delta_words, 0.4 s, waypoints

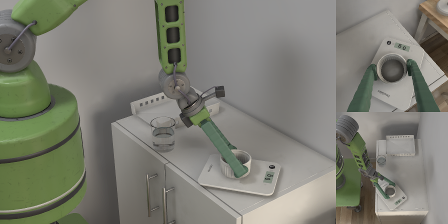R 165 876 1383, 53 84 10, 18 0 -98, 90. Camera 937, -1 46 89, 100 3 0

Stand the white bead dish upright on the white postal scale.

R down 6 open 23
